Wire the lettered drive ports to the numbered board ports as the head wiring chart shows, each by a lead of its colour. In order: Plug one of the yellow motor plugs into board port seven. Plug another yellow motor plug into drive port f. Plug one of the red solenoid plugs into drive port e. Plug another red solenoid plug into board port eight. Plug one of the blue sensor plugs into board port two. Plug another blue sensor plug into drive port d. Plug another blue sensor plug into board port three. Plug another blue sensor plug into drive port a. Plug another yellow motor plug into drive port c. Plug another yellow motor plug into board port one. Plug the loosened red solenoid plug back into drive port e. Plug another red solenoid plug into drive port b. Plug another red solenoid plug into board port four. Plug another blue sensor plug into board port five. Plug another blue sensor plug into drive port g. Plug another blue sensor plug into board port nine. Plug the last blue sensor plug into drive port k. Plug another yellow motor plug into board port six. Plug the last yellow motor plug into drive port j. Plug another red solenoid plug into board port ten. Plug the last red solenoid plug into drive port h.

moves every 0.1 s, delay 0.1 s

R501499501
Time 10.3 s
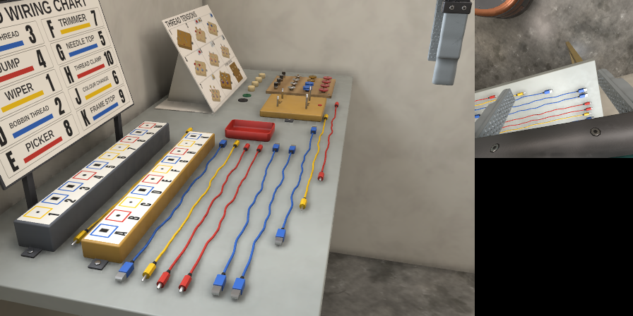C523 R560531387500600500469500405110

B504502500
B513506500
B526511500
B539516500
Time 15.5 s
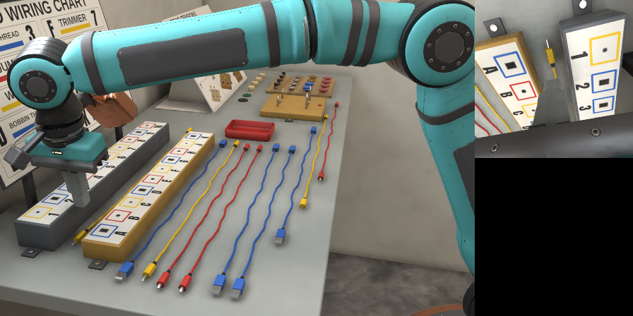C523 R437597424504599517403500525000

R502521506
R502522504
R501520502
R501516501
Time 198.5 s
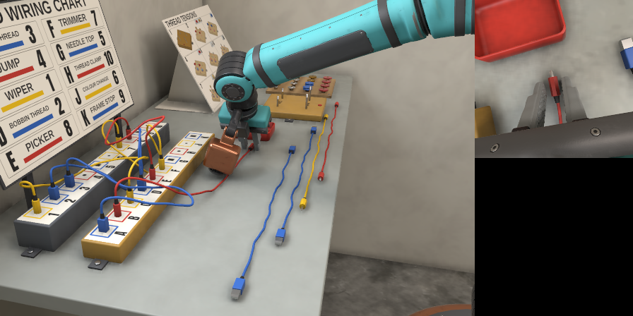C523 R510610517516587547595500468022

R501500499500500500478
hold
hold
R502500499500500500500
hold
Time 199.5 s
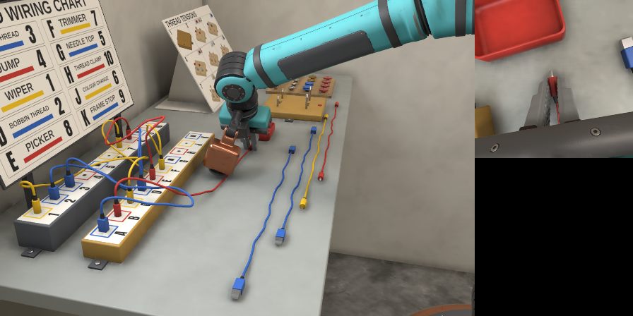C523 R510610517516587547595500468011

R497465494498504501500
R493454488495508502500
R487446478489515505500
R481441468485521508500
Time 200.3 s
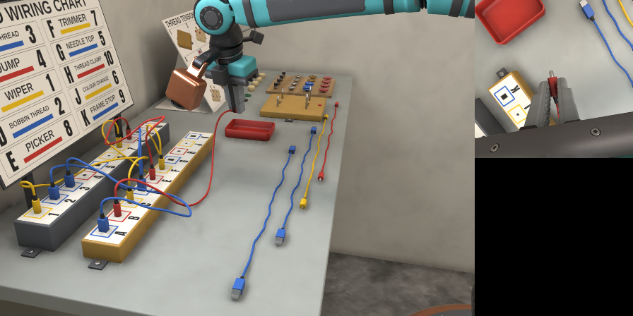C523 R499578500512598516574501433011

R465463447481532521500
R464467447483532523500
R463472448485531525500
R460476450487531527500
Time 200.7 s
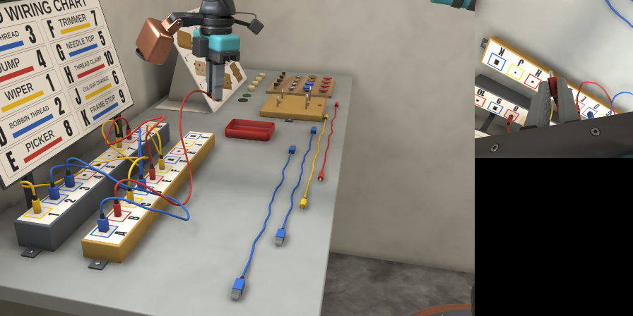C523 R486567483489599496545501411011

R458480451490530529500
R456484454492530530500
R453489456495530530500
R450494460498530531500
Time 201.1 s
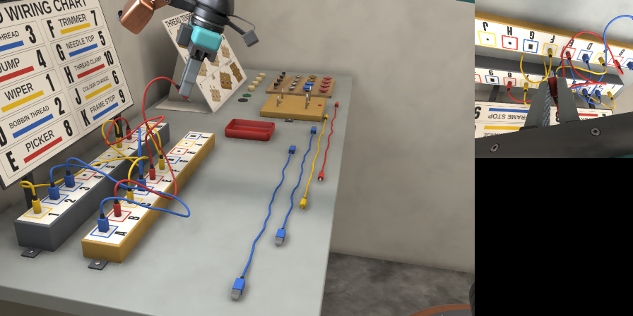C523 R471561467456590497510502401011

R449502466500528529500
R449507471502526528500
R451513477503522525500
R454519483505518522500
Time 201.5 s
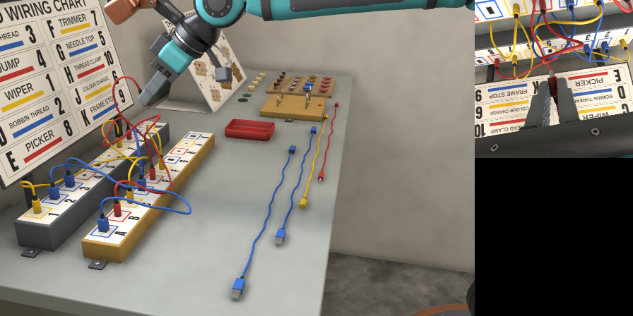C523 R454563458433572517478502402011

R457523487505515519500
R459528491505513516500
R459536494505511514500
R460543497505510512500
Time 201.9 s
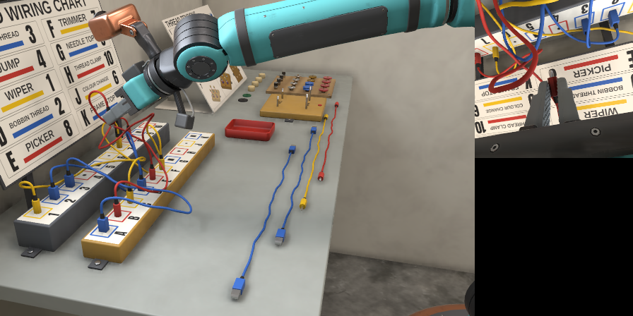C523 R439572455424557533462502408011

R466546500503507509500
R473542501502505506500
R482534503
R489525503501501502500
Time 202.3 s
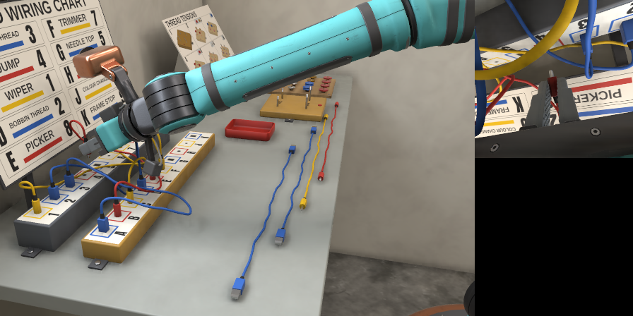C523 R429587455423549540455502411011

R495514502
R499506501
R500501501
hold
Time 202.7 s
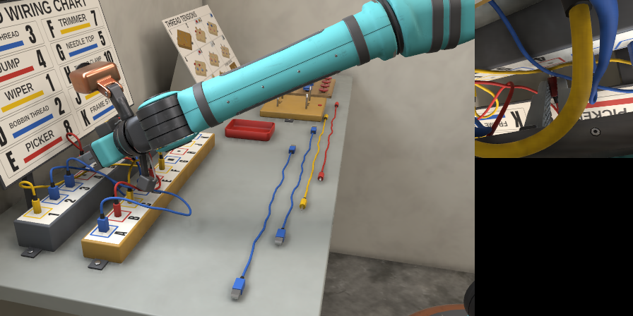C523 R427591456422548540455502411011

hold
hold
R501501500499500501500
R501503500
R501505500
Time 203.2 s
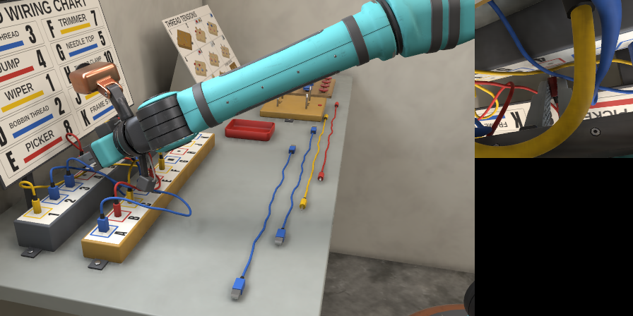C523 R427592456422548540455501411011

R501506500
R501506501
R501507501
R501507501
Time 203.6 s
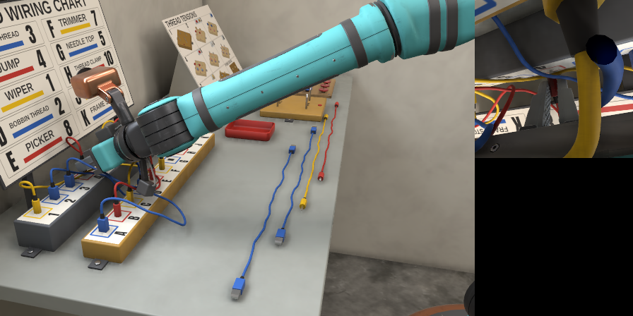C523 R427594455422548540455501411011

R501509501
R501510501
R501511501
hold
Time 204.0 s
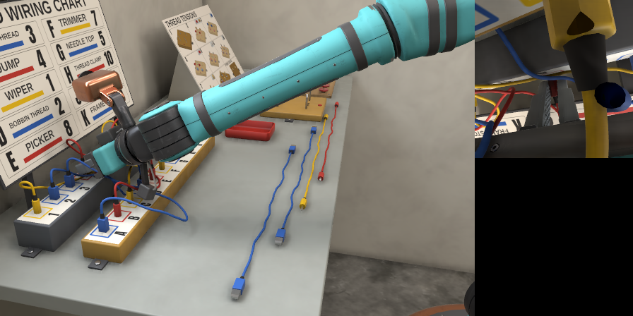C523 R427595455421547540455501411011

hold
R501504501
R501501501
R501500501
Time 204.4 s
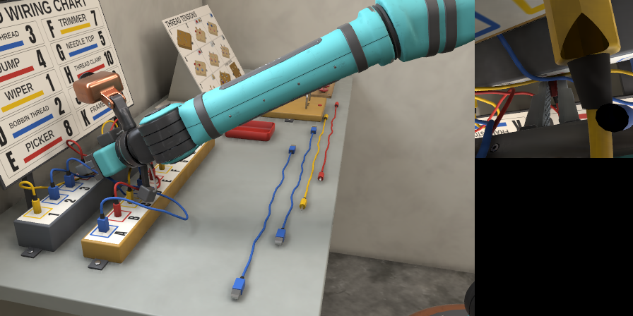C523 R427595455421547540455501411011

hold
hold
hold
R501503501
R501505501
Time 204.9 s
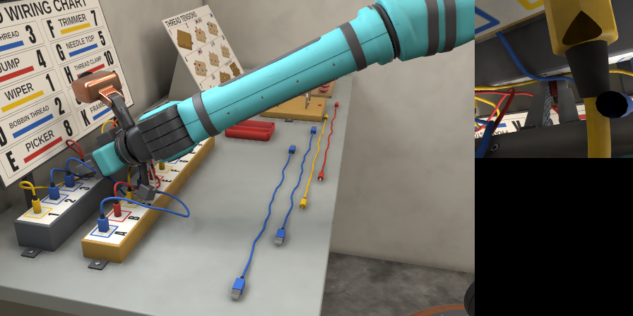C523 R427595455422548540455501411011

R501508501
R501510501
R501511501
R501510501
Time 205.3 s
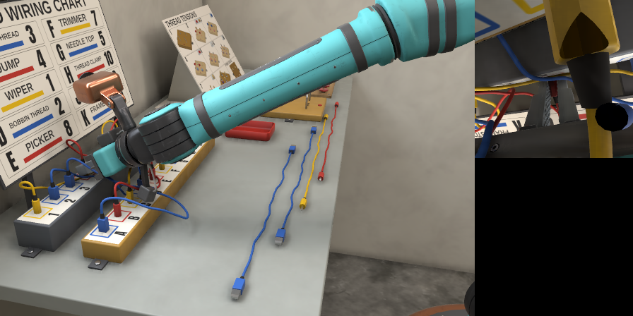C523 R427595455421547540455501411011

R501504501
R501500501
R501499501
hold
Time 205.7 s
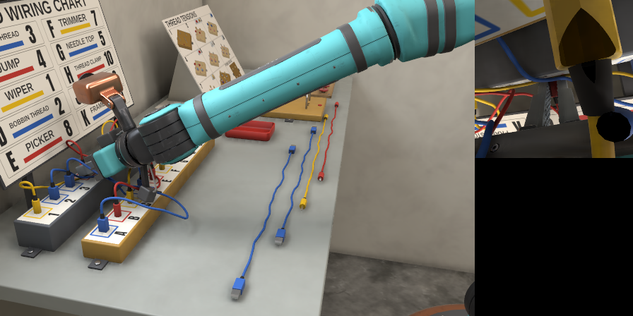C523 R427596455421547540455500411011

hold
hold
R501495501
R501491501
R501487501
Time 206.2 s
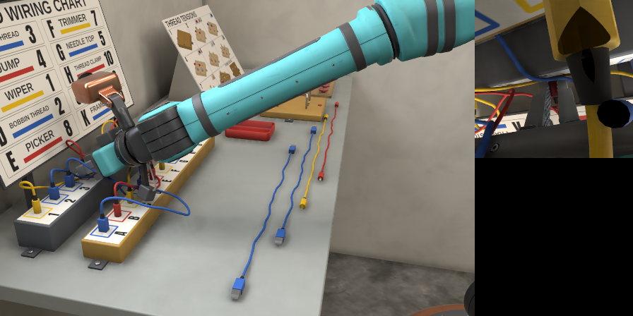C523 R427596455422549540455501411011

R501485501
R501488501
hold
R501497500
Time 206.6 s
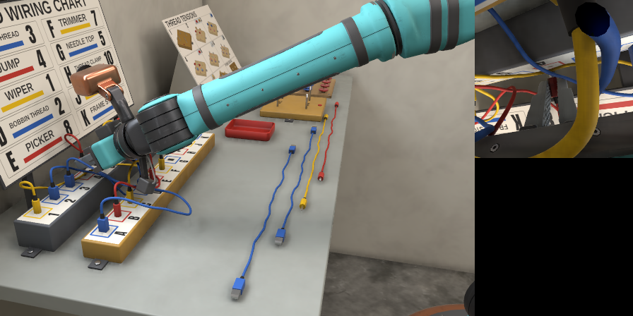C523 R427592456422548540455501411011

hold
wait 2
R506497498500500501500
R512496495
R518497492
